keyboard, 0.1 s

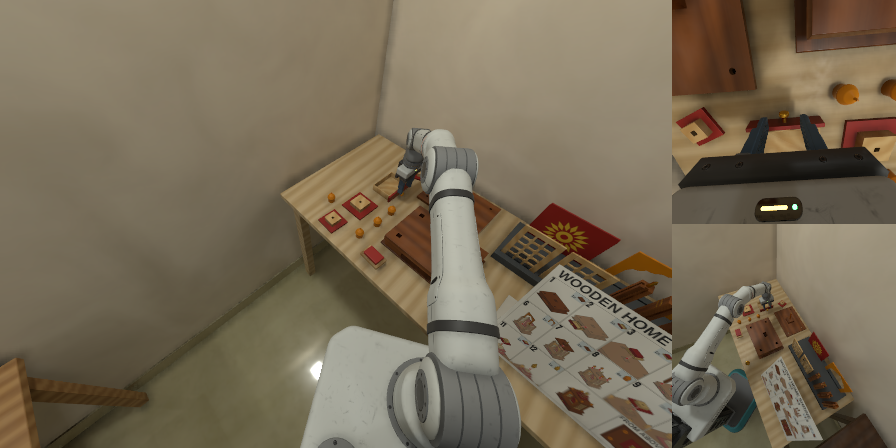R 275 761 742, 0 100 0, -73 0 -68, 45. Base. Camera 819, 0 81 59, 100 0 0

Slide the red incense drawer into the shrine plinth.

> f11
